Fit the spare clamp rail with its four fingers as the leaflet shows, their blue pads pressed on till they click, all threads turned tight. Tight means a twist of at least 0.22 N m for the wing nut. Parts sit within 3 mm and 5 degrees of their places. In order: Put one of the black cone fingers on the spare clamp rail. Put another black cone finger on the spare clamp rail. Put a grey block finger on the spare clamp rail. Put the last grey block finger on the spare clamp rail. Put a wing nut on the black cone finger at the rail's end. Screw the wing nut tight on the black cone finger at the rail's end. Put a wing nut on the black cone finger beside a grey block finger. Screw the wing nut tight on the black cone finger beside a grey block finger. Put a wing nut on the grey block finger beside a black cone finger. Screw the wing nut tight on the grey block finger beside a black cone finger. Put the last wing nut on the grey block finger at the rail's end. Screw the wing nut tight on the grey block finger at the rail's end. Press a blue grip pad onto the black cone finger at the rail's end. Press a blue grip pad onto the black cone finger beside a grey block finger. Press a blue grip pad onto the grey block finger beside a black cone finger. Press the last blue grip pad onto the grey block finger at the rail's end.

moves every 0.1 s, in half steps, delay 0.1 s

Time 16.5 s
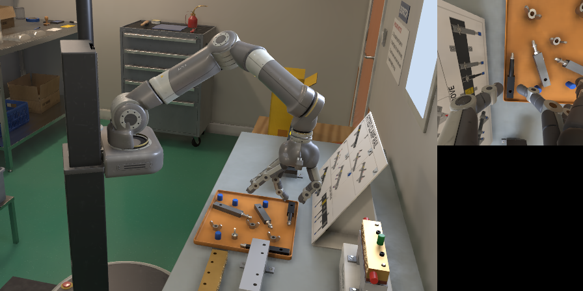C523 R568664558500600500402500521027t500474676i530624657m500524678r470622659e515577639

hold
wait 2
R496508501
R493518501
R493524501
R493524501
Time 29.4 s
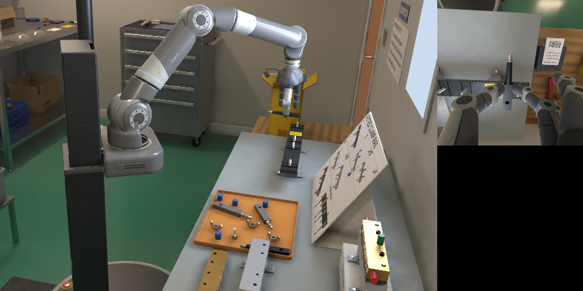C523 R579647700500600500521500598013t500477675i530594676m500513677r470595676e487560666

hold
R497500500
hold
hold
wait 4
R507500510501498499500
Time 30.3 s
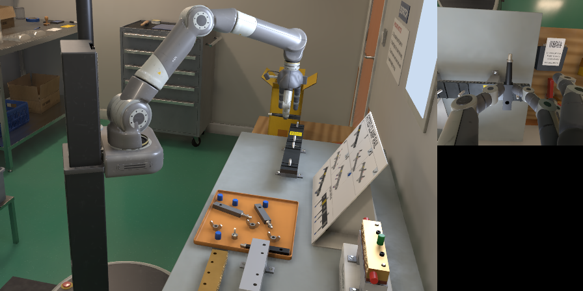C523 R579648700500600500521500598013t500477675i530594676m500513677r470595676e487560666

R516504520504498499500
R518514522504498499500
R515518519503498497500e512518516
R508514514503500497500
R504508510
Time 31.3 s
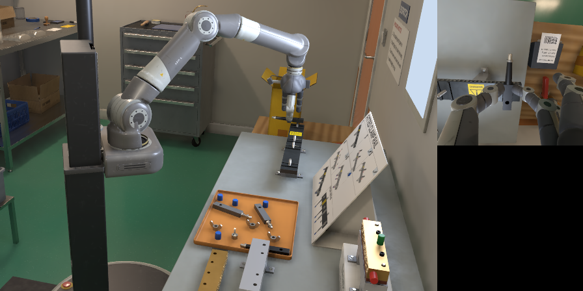C523 R584654706502600504520496598013t500477675i530594676m500513677r470595676e491564669

R499518499
R499518499
R499514499
hold
hold
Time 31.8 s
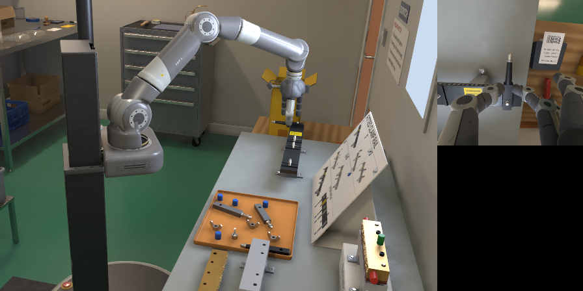C523 R584658706502600504520496598013t500477675i530594676m500513677r470595676e492565670

hold
R499500499
Rt500519493m500473487
R499502499t500506498m500490496
Rt500499500m500501500
R497502500t500498500m500502500
Rt500496500m500502499
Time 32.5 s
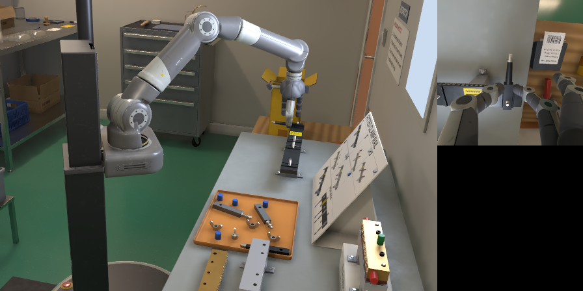C523 R584658706502600504520496598017t500476675i530594676m500516678r470595676e492565670

Rt500496500m500502499
R499502499t500496500i500502499m500503499r500502499
Rt500496500m500502500
Rt500496501
R499498499t500496501
R499478499t500496501
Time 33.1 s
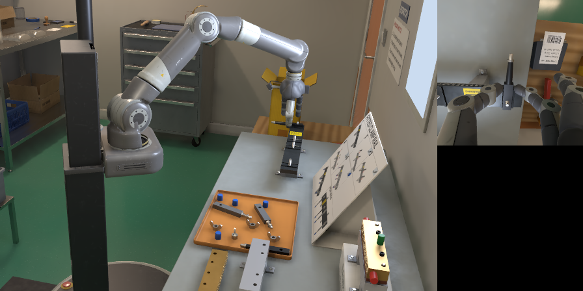C523 R584658706502600503520496598023t500472674i530596675m500519677r470596675e492565670

R497456494t500491501i500509496m500509500r500508496
R494442476501504501500t500490501i500518490m500515501r500516491
R489444456500512500500t500494501i500520488r500516490
R488460443500522500500t500499500i500517488r500516489
R485474440500532500500t500501500i500511492m500503500r500512491
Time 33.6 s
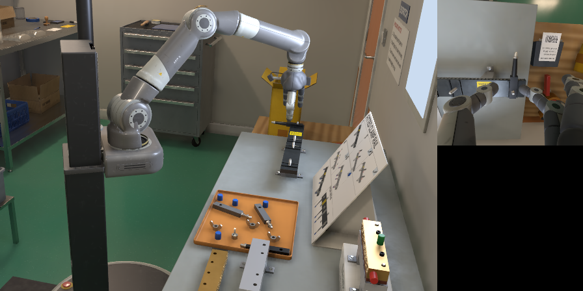C523 R583646699502600504526496596046t500463676i530614665m500532678r470612667e488559665

R488488446500536500500i500508494r500509493
R489494450499538501500r500506495
R489496456499536501500r500504497
R490496457500536500500
R490498457500536500500
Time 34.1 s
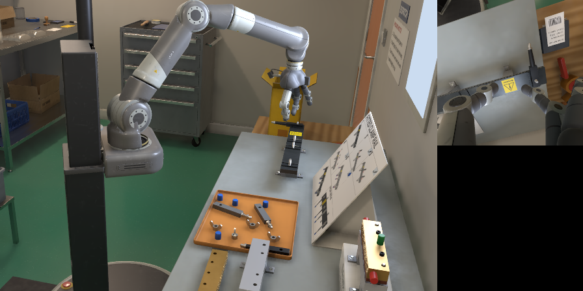C523 R580644685503600503557496582047t500464676i530624657m500534678r470624657e483554661

R491500459499536501500
R491502459499536501500e491496503
R490502460500536500500
R490502460500534500500
R491502459500534500500
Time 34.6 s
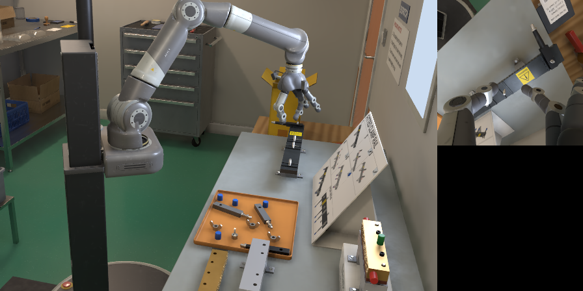C523 R578644674503600502582496557047t500464676i530624657m500534678r470625657e480552660

R490502457500536500500
R489502459500536500500
R489502459499536501500
R493504460499534501500
R491504462500534500500
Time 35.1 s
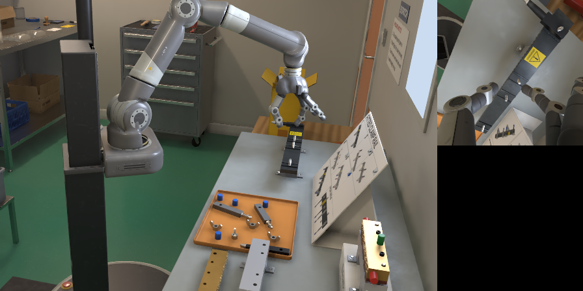C523 R576645662503600500597497525047t500464676i530624657m500534678r470625657e478550658

R490502457500536500500
R490502457500536500500
R491502459500536500500
R490504460500536500500
R490504460500534500500
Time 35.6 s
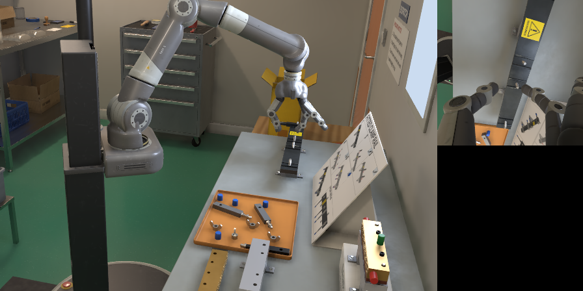C523 R574646651503600499599497490047t500464676i530624657m500534678r470625657e477549657

R491502459500534500500e501502507
R490502457499536501500e501504507
R490504460499536501500e503502503
R490504460500536500500e503502500
R491502459500534500500
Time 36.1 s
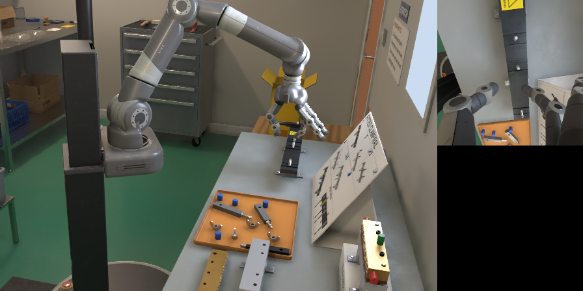C523 R572647639502600498590497457047t500464676i530624657m500534678r470625657e477549657

R491502459500534500500
R491504459500536500500
R489504459500536500500
R489502459500536500500
R490502457500536500500
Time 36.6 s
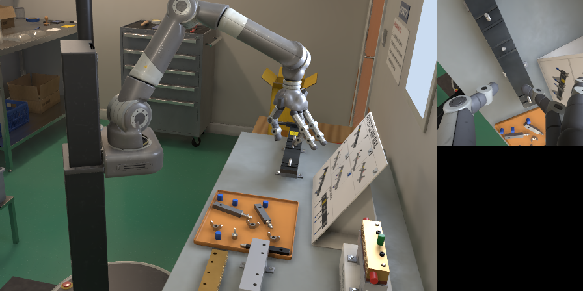C523 R570648628501600498570498428047t500464676i530624657m500534678r470625657e478550657

R491504459500534500500
R491504459500534500500
R491502459500536500500
R491502459500536500500
R491504459500536500500
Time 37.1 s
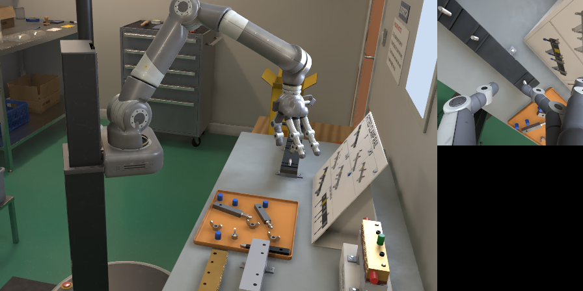C523 R568649616500600498541498409047t500464676i530624657m500534678r470625657e481552656

R489504459500536500500
R489502459500534500500e517512506
R491502462500532500500
R495502477499520499500
hold
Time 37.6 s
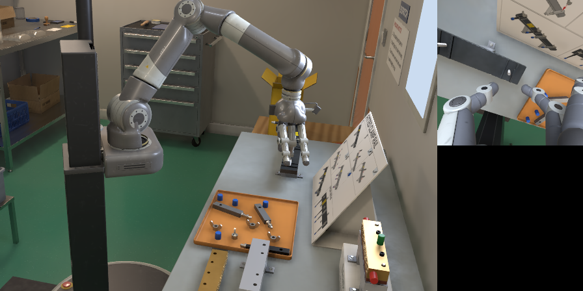C523 R566650606500600499510499400047t500464676i530624657m500534678r470625657e485554657

hold
hold
R496502481500516500500
R491504464500530500500
R490504457501536501500
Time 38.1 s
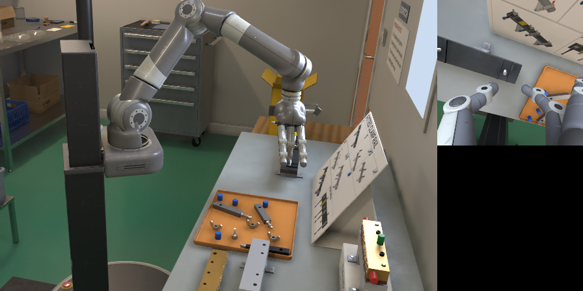C523 R565650603500600498500498400047t500464676i530624657m500534678r470625657e487555657

R490502457500536500500
R491502459500536500500
R490504460500536500500
R491504459500536500500
R490504457500536500500
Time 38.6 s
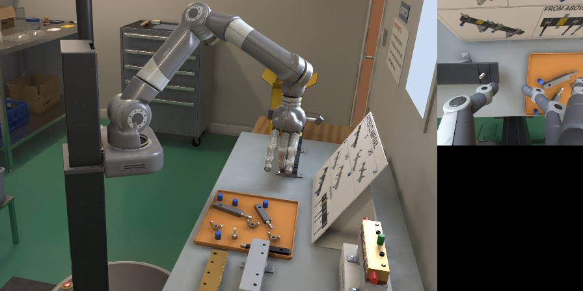C523 R563652591499600499466498406047t500464676i530624657m500534678r470625657e493559656

R490502457499534499500
R490504460499534499500
R490504460500536500500
R490504457501536499500
R491502459501536499500
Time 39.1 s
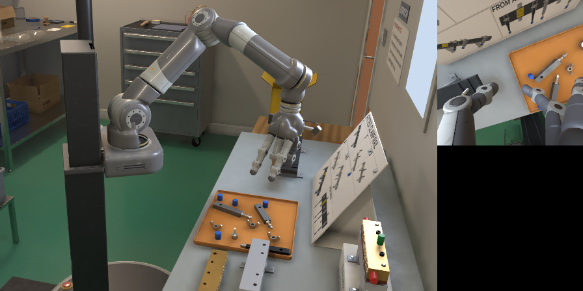C523 R561653580499600499436499423047t500464676i530624657m500534678r470625657e499564653

R490502460500536500500
R490504460500534500500
R490504457499534499500
R490502457499536499500
R490502460500536500500e529528487
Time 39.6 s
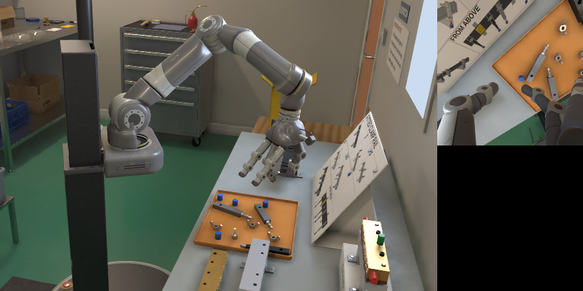C523 R559653568499600500414499450047t500464676i530624657m500534678r470625657e506569649

R491504459500536500500
R491504459500536500500
R489504459500534500500
R489504459499534499500
R490504460499536499500
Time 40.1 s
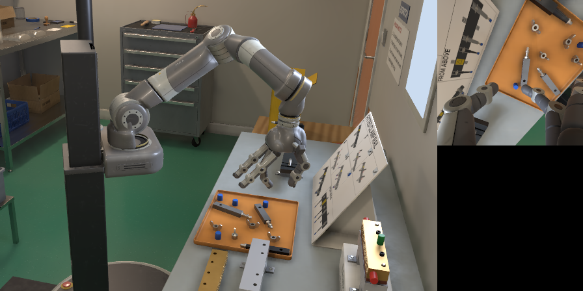C523 R557654557499600500402499482047t500464676i530624657m500534678r470625657e513576643

R491502459500536500500
R491504459500536500500
R491504459499536499500
R490504460499534499500
R489504459499534499500
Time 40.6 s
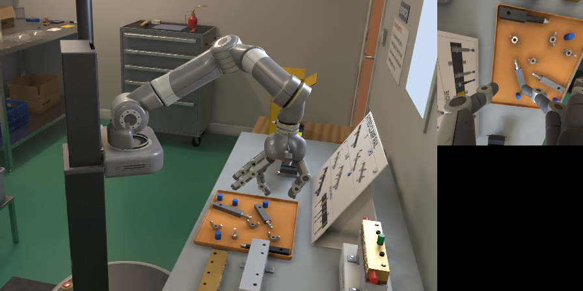C523 R555655546499600500402499518047t500464676i530624657m500534678r470625657e518582636

R489506456501536499500
R489506453500538500500
R489510444499536499500
R488512440499534499500
R486514442500524500500
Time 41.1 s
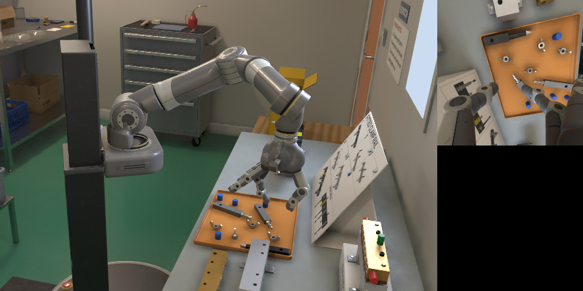C523 R553658532500600500414500550047t500464676i530624657m500534678r470625657e522590624

R488518449500514500500
R493524469499508499500
R495526486
R496516496
hold
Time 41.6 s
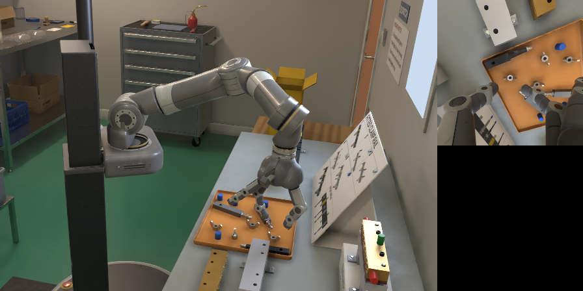C523 R551664523500600500420500559047t500464676i530624657m500534678r470625657e524594617

hold
hold
hold
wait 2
R500512500
R500526500
